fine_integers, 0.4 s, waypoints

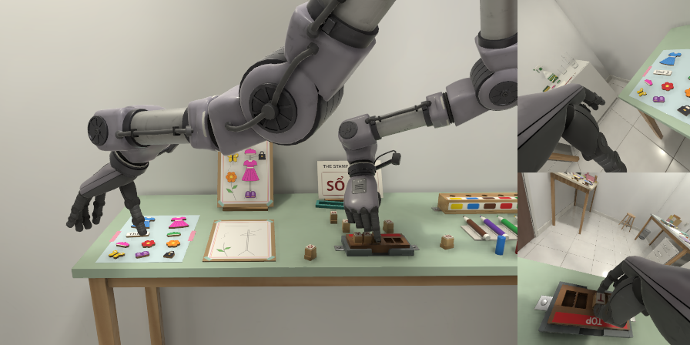R 180 -358 42, -20 -7 -98, -5 100 -6, 7, tips 14 31 124, 22 61 126, 5 45 63, -12 43 56, -28 41 51. L 623 -3 150, 0 0 -100, -100 0 0, 96, tips 15 12 123, 26 -105 124, 5 -106 125, -16 -106 122, -40 -102 103. Base. Camera 96 571 477, 36 -89 -30, -93 -37 -2
17950,-35755,4180,634,-29347,987,727,1447,3050,12379,2166,6075,12557,500,4480,6296,-1177,4279,5572,-2784,4062,5105,62277,-340,14984,22217,-22210,-2,9600,1502,1196,12309,2592,-10542,12444,500,-10619,12530,-1612,-10633,12168,-3972,-10202,10318,0,0,0

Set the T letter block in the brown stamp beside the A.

17936,-35771,4193,633,-29343,989,975,1412,2842,12337,2173,6258,12582,500,4488,6298,-1169,4288,5574,-2765,4072,5106,62280,-342,14987,22217,-22210,-6,9600,1502,1196,12309,2592,-10542,12444,500,-10619,12530,-1612,-10633,12168,-3972,-10202,10318,5,-2,2
